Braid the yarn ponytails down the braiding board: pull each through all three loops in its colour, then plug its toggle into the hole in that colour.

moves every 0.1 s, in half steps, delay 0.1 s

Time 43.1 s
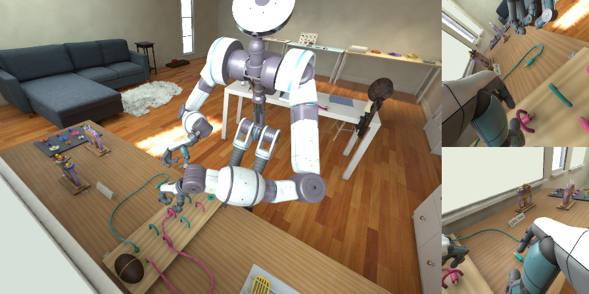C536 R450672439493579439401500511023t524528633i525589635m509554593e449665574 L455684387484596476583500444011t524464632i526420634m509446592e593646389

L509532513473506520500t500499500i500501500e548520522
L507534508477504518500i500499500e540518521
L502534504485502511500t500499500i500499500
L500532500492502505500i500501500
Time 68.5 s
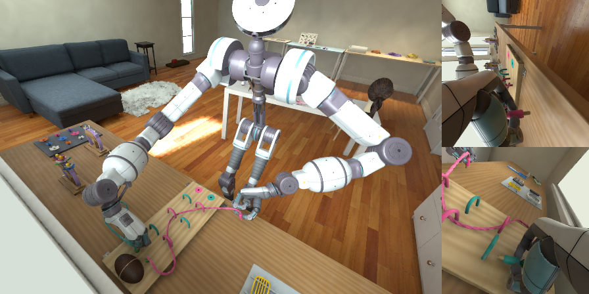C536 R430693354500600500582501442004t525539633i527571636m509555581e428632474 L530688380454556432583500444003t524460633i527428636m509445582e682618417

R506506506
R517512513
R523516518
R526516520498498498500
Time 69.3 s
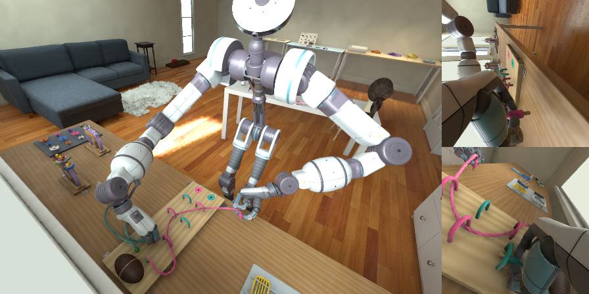C536 R437696360500600499582500443003t525539633i527571636m509554583e427637482 L530688380454557432583500444003t524460633i527428636m509445582e682618417

R509502513t500501500i500499500
R504504506t500499500i500501500m500500499
Rm500500499
Rt500499500i500501500
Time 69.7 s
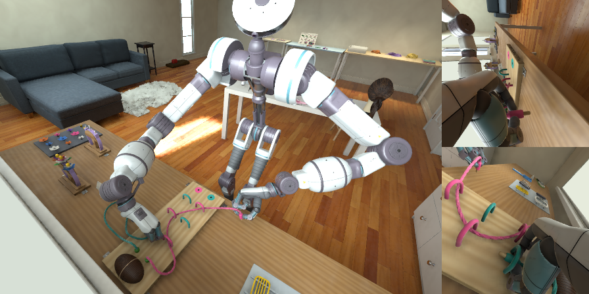C536 R439697363500600499582500443004t525539633i527572636m509554583e426639485 L530688381454556432583500444003t524460633i527428636m509445582e682618417

R500492500t501499500i500501500
R500478500t500497500i499503500
R500460498t500493501i499508499m500500502
R500446498498500502500t500491501i499512499m500500506
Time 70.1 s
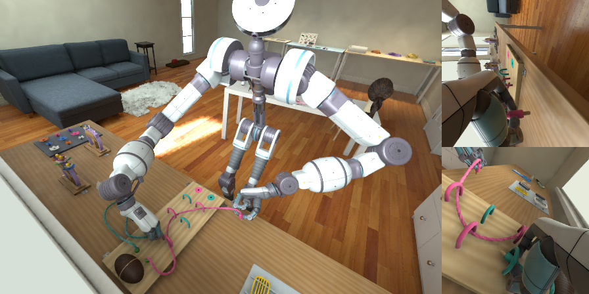C536 R439694363500600500582499443008t525536633i527574636m509554583e426639486 L530688380454557432583500444003t524460633i527428636m509445582e682618417

R500448502494500504500t500493500i499511499m500500507
R502460504490500507500t499499500i499504500m500500507
R502480504492500505500t500503500i500499501
Rt500505500m500500503
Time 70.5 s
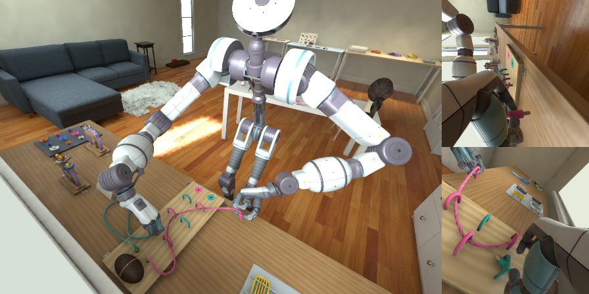C536 R439684363496600495582500443020t524529633i525585635m509554591e423637488 L530688381454556432583500444003t524460633i527428636m509445582e682618417

R500500500i500498500
hold
Rt500499500i500498500
R506500504494500504500t499502500i500497500
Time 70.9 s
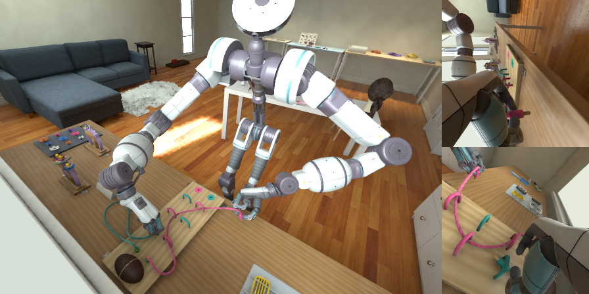C536 R439684363496600494582500443015t525533633i526583635m509554593e422637489 L530688380454557432583500444003t524460633i527428636m509445582e682618417

R515500509487500511500t500499500i500499500
R521502516479500516500t500502499i501497499m500500499 Lt502496498i501504498
R526502520475502518500t500501500i500499500m500501500
R524508520473504518500t500501500i500498500
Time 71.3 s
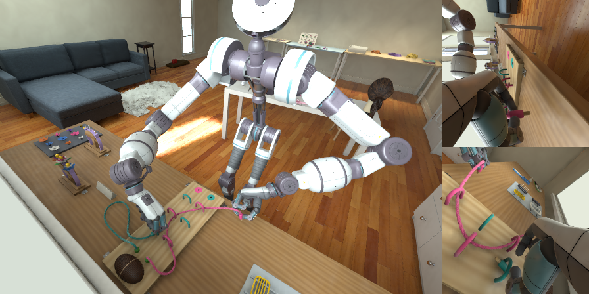C536 R442684365488598483582500442013t524534633i526580635m509554592e422640495 L530688380454557432583500444003t524460633i527428636m509445582e682618417

R517514517473506520500t500504499i500496499m500500498
R513520513475510520500t500502500i500501500m500500501
R509524509475510518500t500501500
R507528508479508516500
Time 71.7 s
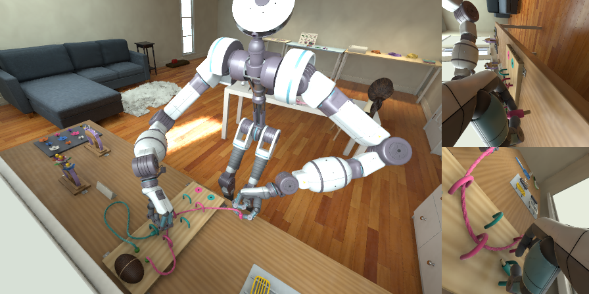C536 R445687367472590467578501437009t524537633i526579635m509554592e422646508 L530688380454556432583500444003t525460633i527428636m509445582e682618417

R504530506485508513500i500501500
R502530502
R500530498496502502500i500499500
R496526496t500504500i500496500
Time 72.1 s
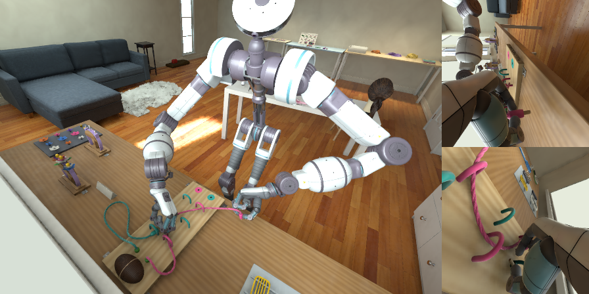C536 R445693368464584460575500434011t524536633i526580635m509555593e425652515 L530688381454556432583500444003t525460633i527428636m509445582e682618417

R498526498i500495500
R498516498t500504500i501495500
R500514498i501495500
Rt500502500
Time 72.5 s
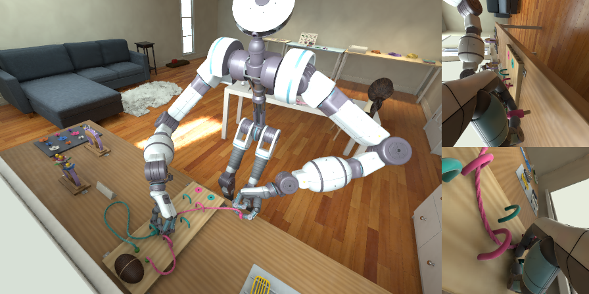C536 R445695367465584458575499434005t524540633i526577635m509554593e427653516 L530687381454556432583500444003t525460633i527428636m509445582e682618417

Rt500497500i501495500
Ri501495500
Ri501495500
Rt500499500i501495500
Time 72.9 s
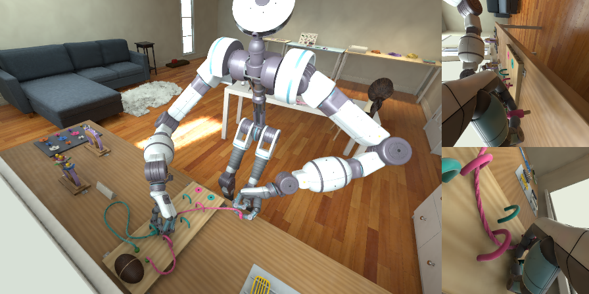C536 R445695367465584458575498434006t524538633i527574636m509554592e427653516 L530688381454556432583500444003t525460633i527428636m509445582e682618417

Ri501495500
Ri501495500
Ri501495500
R496510506510496497500i501494500
R499504514517490493500t500504499i500498498m500501500
R500500522523486486500t501508498i501496497m500500497
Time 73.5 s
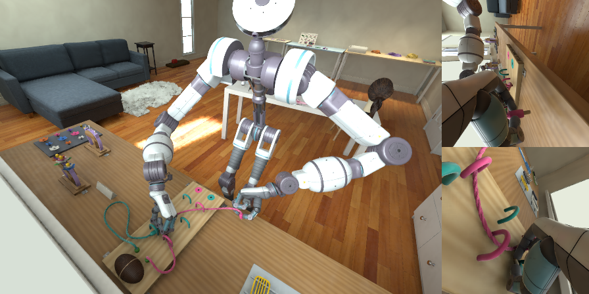C536 R445695368468586460576499435004t524537633i527569636m509554593e426652516 L530688381454556432583500444003t525460633i527428636m509445582e682618417

R500496530527486482500t501511497i502494496m500499496
R501492534529490480500i501493497m500500496
R501494538530496478500t499499501i499501502m500500503
R501498538532498478500t499500502i499500503 Lt500496499
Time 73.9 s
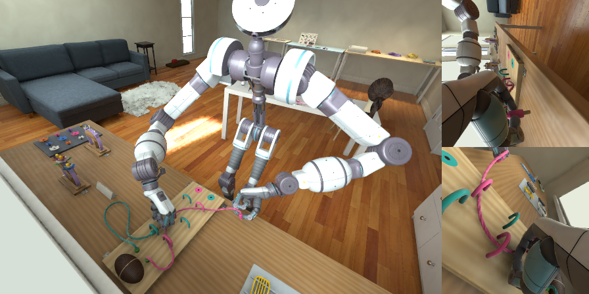C536 R446695375482595475581500442000t525547631i528564632m509554589e421647513 L530687380454556432583500444003t525460633i527428636m509445582e682618417

R501500540532498478500t499502502i500499502
R503504534529500480500t500504501i501496500
R506508526523500482500t500501500i499504500
R507510514515500489500t500497500i499508500
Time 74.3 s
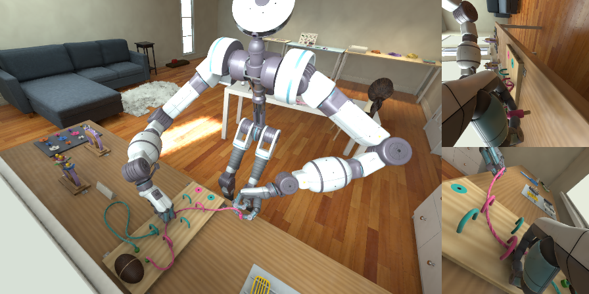C536 R447696384497600495581500442000t524547633i528564636m509554593e420644510 L530688380454556432583500444003t524460633i527428636m509445582e682618417

R504508506t500493500i498513500e497494492
Rt500490500i498516500
Rt500489501i497518500
R498492498t500492500i498515499
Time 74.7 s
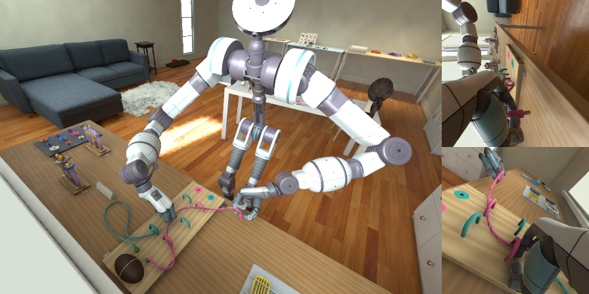C536 R448697385500600500582500442006t524540633i526578634m509554593e419643509 L530688381454556432583500444003t524460633i527428636m509445582e682618417

R496478494i498510500
R487476483i500501501
R480484469i500495501
R475494464i501493501
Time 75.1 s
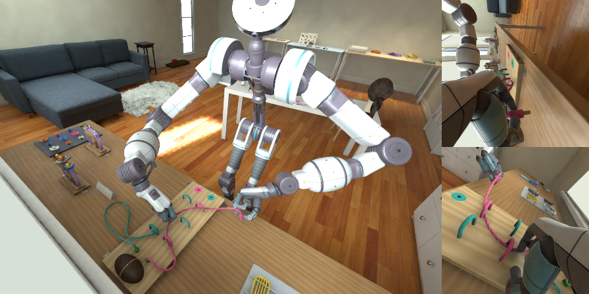C536 R446693383500600500582500442018t524534633i525589635m509554593e419642507 L530687381454556432583500444003t524460633i527428636m509445582e682618417

R475500466
R484502477
Ri500499500
hold
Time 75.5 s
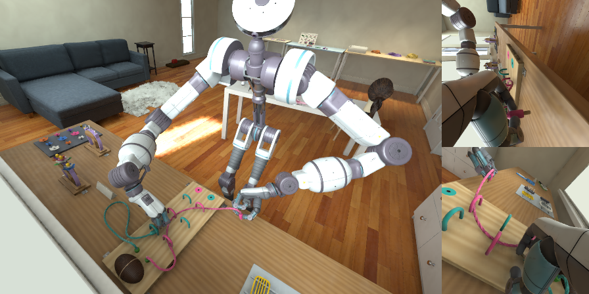C536 R442693377500600500582500442015t524533633i526583635m509554593e420640500 L530688380454557432583500444003t524460633i527428636m509445582e682618417

R500498500
hold
R500490500
R500476500
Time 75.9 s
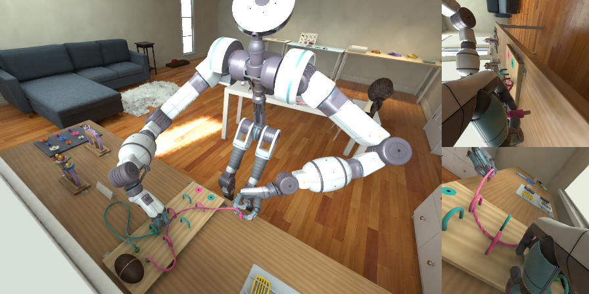C536 R442693377500600500582500442015t524534633i526583635m509554593e420640500 L530688380454556432583500444003t524460633i527428636m509445582e682618417

R498466494
R497464486498500502500
R494474470496500502500
R489484455494500504500
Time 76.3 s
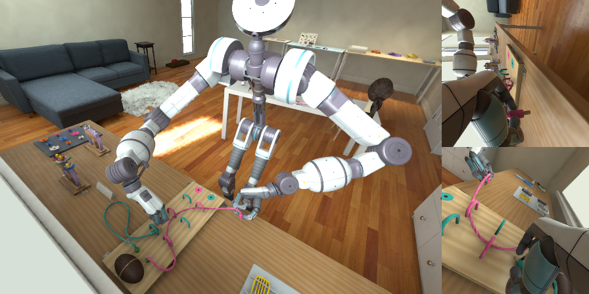C536 R441685375499600499582500442015t524534633i526583635m509554593e418638499 L530687381454556432583500444003t524460633i527428636m509445582e682618417

R488492453494498504500
R491494463494498504500
R496498478
hold
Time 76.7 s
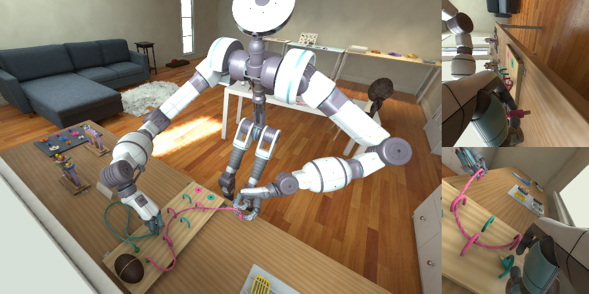C536 R439684366496600495582500443015t524534633i526583635m509554593e420636492 L530688380454557432583500444003t524460633i527428636m509445582e682618417

hold
hold
R506502504490502507500i500499500
R515502507483502511500
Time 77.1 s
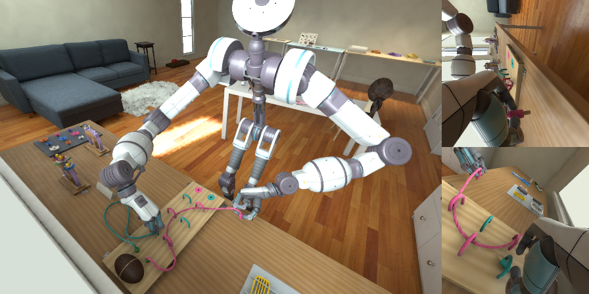C536 R439683365496600494582500443015t524534633i526583635m509554593e420636491 L530688380454556432583500444003t524460633i527428636m509445582e682618417

R523504510477500516500t500502499i500497499m500500499
R525504510473500518500t500501500i500499500
R521510512473504520500i500499500
R517516511473508520500t501503499i501496499m500500498
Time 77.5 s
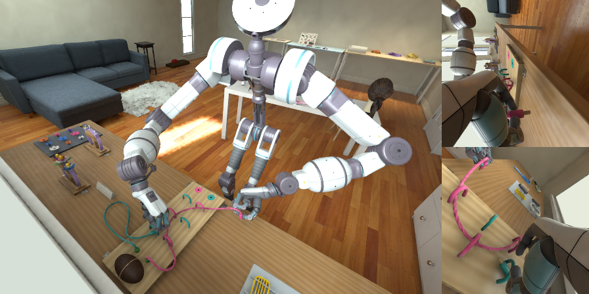C536 R443684366483596477581500442013t524535633i526581635m509554592e420640500 L530688381454556432583500444003t524460633i527428636m509445582e682618417

R513522511473510520500t500502500i500499500m500500501
R511526511475510518500t500502499i500497499m499500500e510528551
R507528508481510515500t500500501i500501501m500500501
R504530504485508511500
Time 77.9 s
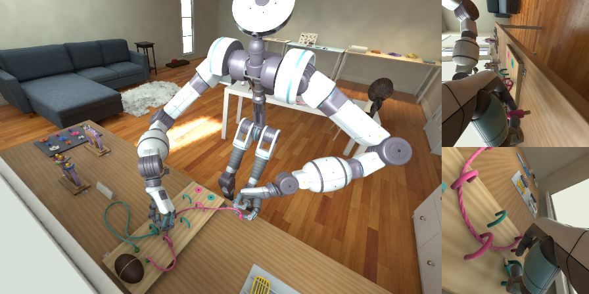C536 R445688368468587463577500436009t524537632i526579635m508554592e421647512 L530687380454556432583500444003t524460633i527428636m509445582e682618417

R502532500
R498530498496500502500t500501500i500498500
R496526496498500502500t500504500i500495500
R498526498t500505500
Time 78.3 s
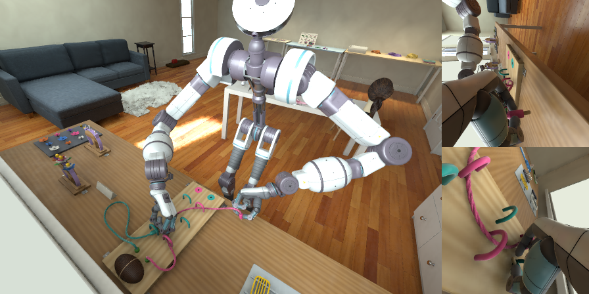C536 R445694368464584459575500434009t524537633i526578635m509554592e424650516 L530687380454556432583500444003t524460633i527428636m509445582e682618417

R500514498i501495500
Rt500503500i501495500
Rt500498500
R496514500i501495500
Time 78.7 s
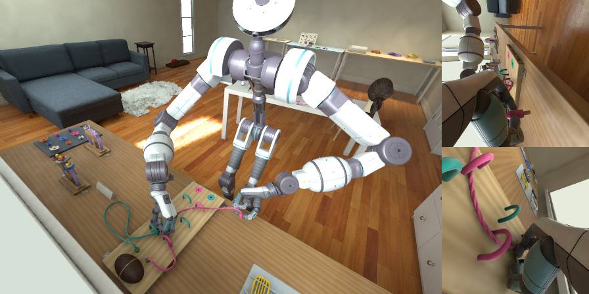C536 R445695367464583458575499434004t524540634i526575636m509554592e425651516 L530688381454556432583500444003t524460633i527428636m509445582e682618417

Ri501495500
Ri501495500
Rt500503499i500498499
Rt500506498i501496498m500501499
Rt500509497i501493496m500500496
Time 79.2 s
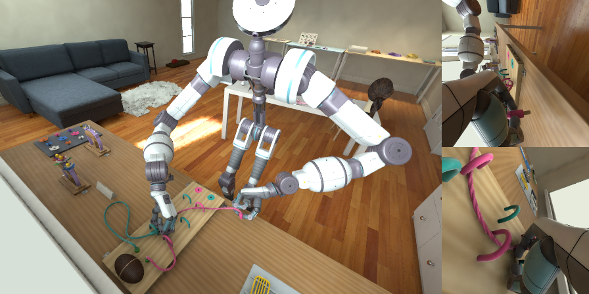C536 R445695367464583457575498434004t524540633i527574636m509554592e425651516 L530688381454556432583500444003t524460633i527428636m509445582e682618417

R496512502504500502500t501509496i502491496
R499508508510494497500t501508497m500500496
R501502514517488491500i501493498m500500496
R502498524525486484500t501506498m500500496
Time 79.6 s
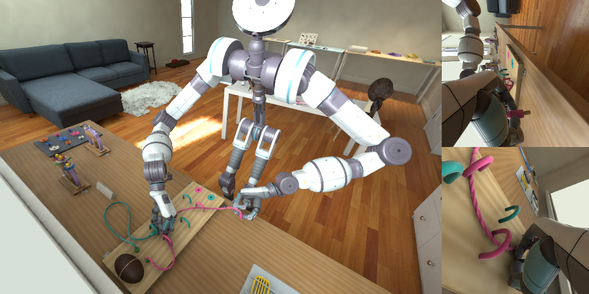C536 R445695368467586460577499436000t525545631i528569633m509554587e424650516 L530688381454556432583500444003t524460633i527428636m509445582e682618417

R500494530529486482500i501495498m500500496
R499494536531490480500t501506498i501494498m500500496
R499496538530496478500t500506498m500500496
R499498540532500478500i501494498m500501497
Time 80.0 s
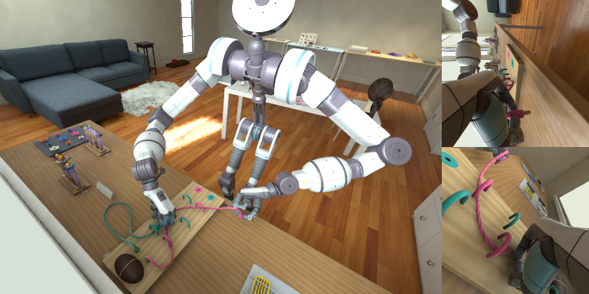C536 R446695376483595476581500442000t525545632i528568634m509554582e419644513 L530687380454556432583500444003t524460633i527428636m509445582e682618417

R499500538532500478500t501506498i501495499m500501498
R502506532527500480500t501505498i501496499m500502498
R506510524521500484500m500501499
R505508514513500491500t500500499i499502500m500500503
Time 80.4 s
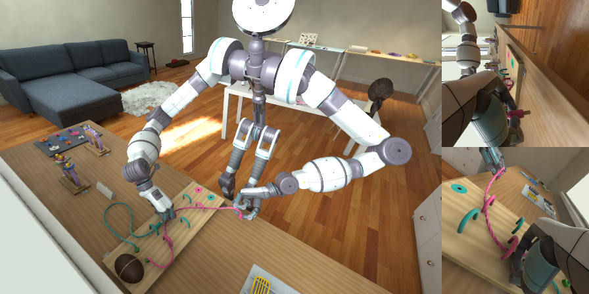C536 R447696384497600495581500442000t525549631i529565633m509556579e418642510 L530688380454556432583500444003t524460633i527428636m509445582e682618417

R502508506t500491501i498511501m500500507
Rt499485503i497517502m500497510
R500502500i497518503m500498510
R498490496t500492501i498515503m499500507
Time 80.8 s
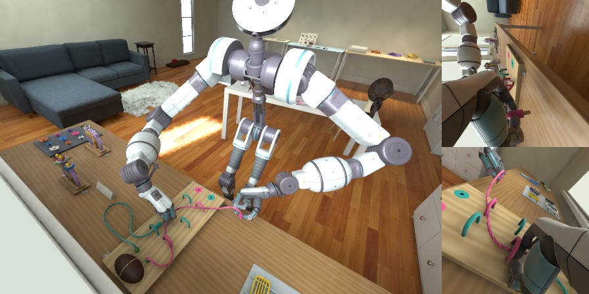C536 R448697385500600499581500442005t524539633i527575633m509554587e418642509 L530687381454556432583500444003t524460633i527428636m509445582e682618417

R493478492i498511503
R486478479i499505501m500501502
R478486470i500498500m500500501
R475496464i501496499
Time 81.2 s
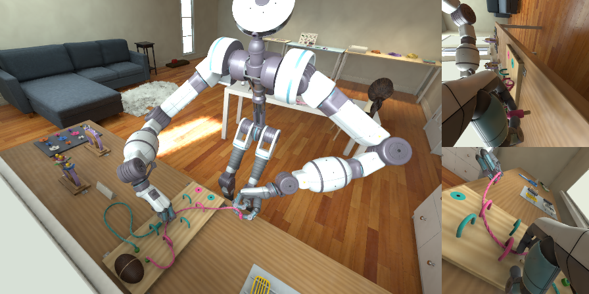C536 R446693382500600499581500442016t525534633i525587636m508555593e417641507 L530687380454556432583500444003t524460633i527428636m509445582e682618417

R477498466
R487502481i500498500
R496500494
hold
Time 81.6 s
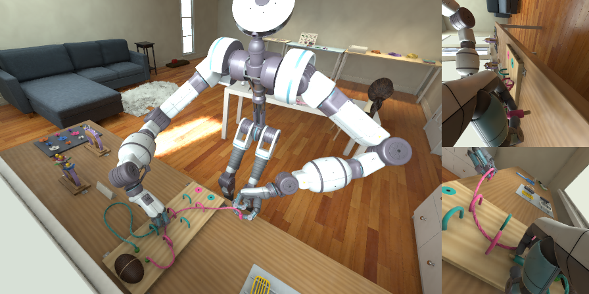C536 R442693377500600500581500442015t525534633i526583635m508554593e418639501 L530688380454557432583500444003t524460633i527428636m509445582e682618417

hold
R500488500
R500474498 Lt499496499
R497464492
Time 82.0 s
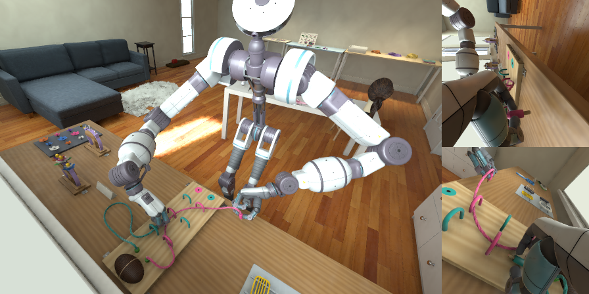C536 R442691377500600499581500442014t525534633i526583636m508554593e418639501 L530688380454556432583500444003t524460633i527428636m509445582e682618417

R497466484498498502500
R493474466494498502500e498482474
R490484453494500504500e503484464
R489492455494500504500e507488463
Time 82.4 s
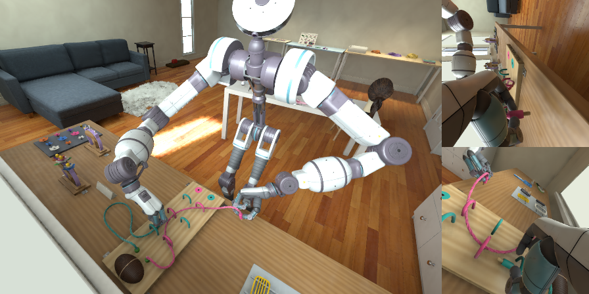C536 R440684372498600497582500442014t525534633i526583636m508554593e417636498 L530687381454556432583500444003t523460634i527428636m509445582e682618417

R493496464
R495496480496500502500
hold
hold
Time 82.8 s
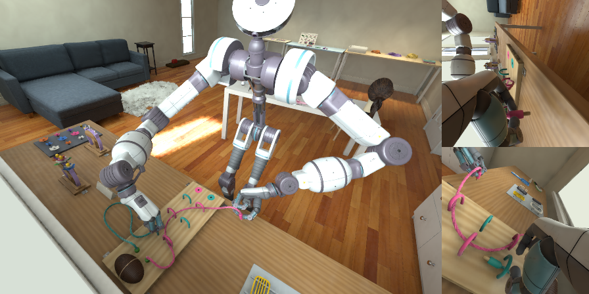C536 R439684365496600495582500442014t525534633i526583636m508554593e419634491 L530688380454557432583500444003t523460634i527428636m509445582e682618417

hold
R507502514492500505500
R516506527485500511500
R521518537479500516500
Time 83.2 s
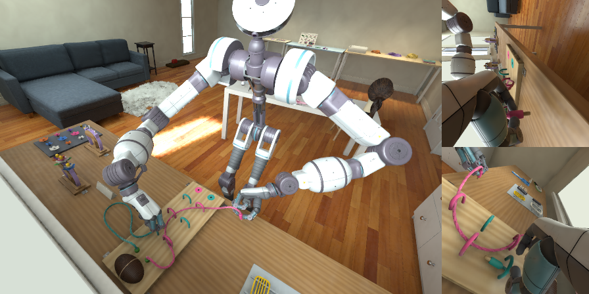C536 R440684367493599491582500442014t525534633i526583636m508554593e418634494 L530688380454557432583500444003t523460634i527428636m509445582e682618417

R523528536477498516500
R518536529481498511500
R511534515486498507500
R504532504494498504500
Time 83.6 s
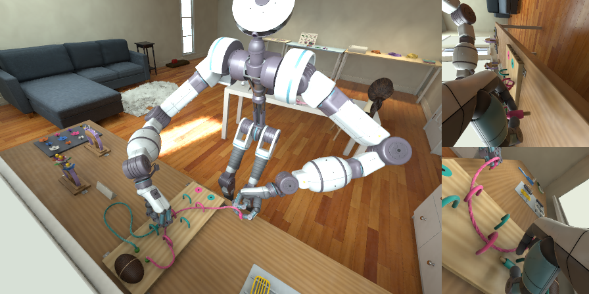C536 R443690373484596476582500443014t525534633i526583636m508554593e417641508 L530687381454556432583500444003t523460634i527428636m509445582e682618417

R500532500i500498500
R498528498t500504500i501495500
R498526498i501495500
Ri501495500
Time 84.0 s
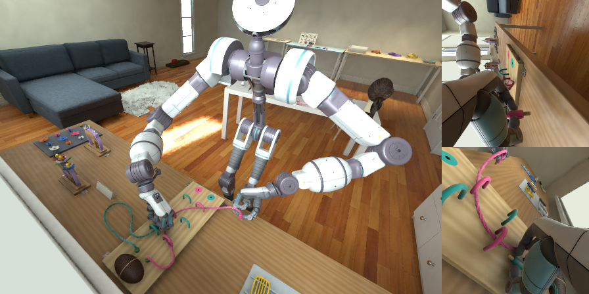C536 R443696373483595475583500444012t525535633i526581635m508554593e419643510 L530688380454556432583500444003t523460634i527428636m509445582e682618417

R498512500t499502500i500495500
Ri499500500
R496512502500500502500t500502500i500501500
Rt500503500
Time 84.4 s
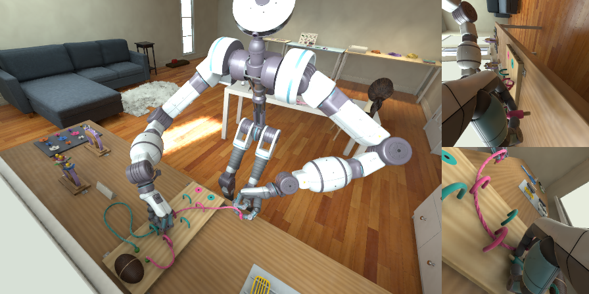C536 R444696372483595474583499444008t524538633i526578635m508554593e419643509 L530688381454556432583500444003t523460634i527428636m509445582e682618417

Rt500503500
Rt500504500
R498510502504500500500i500500501
R499508508510500495500t500503500
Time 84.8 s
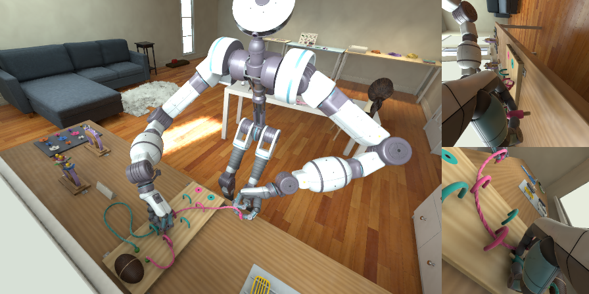C536 R444696373483595474583499444005t524542633i526580635m508554593e419644510 L530688381454556432583500444003t523460634i527428636m509445582e682618417

R501506518517500491500t500502500
R502506526525502486500t500502500
R502504530529502484500t500502500
R504502528527500484500t500503500
